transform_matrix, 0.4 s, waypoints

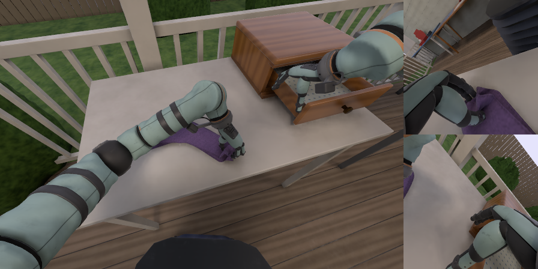R 544 -219 944, 0 0 -100, 92 40 0, 81, tips 12 -10 103, 18 88 104, 4 90 105. L 447 -73 794, 1 2 -100, 55 84 2, 27, tips 12 -18 104, 18 -56 106, 4 -57 105. Base. Head 2 41. Camera 208 2 1244, 56 3 -83, 4 -100 -1
right matrix: -0.395 0.919 0.002 0.544 0.919 0.395 0.002 -0.219 0.001 0.003 -1.000 0.944; gripper: 0.081; thumb: 0.012 -0.010 0.103; index: 0.018 0.088 0.104; middle: 0.004 0.090 0.105
left matrix: -0.836 0.549 0.009 0.447 0.549 0.836 0.021 -0.073 0.004 0.023 -1.000 0.794; gripper: 0.027; thumb: 0.012 -0.018 0.104; index: 0.018 -0.056 0.106; middle: 0.004 -0.057 0.105
base: 0.000 0.000 0.000
head: 0.038 0.714

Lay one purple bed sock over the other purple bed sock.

right matrix: -0.395 0.919 0.002 0.545 0.919 0.395 0.001 -0.219 0.000 0.002 -1.000 0.944; thumb: 0.012 -0.010 0.104; index: 0.018 0.089 0.104; middle: 0.004 0.089 0.105
left matrix: -0.836 0.549 0.008 0.451 0.549 0.836 0.013 -0.068 0.001 0.015 -1.000 0.792; gripper: 0.013; thumb: 0.012 -0.023 0.105; index: 0.018 -0.047 0.106; middle: 0.004 -0.049 0.105
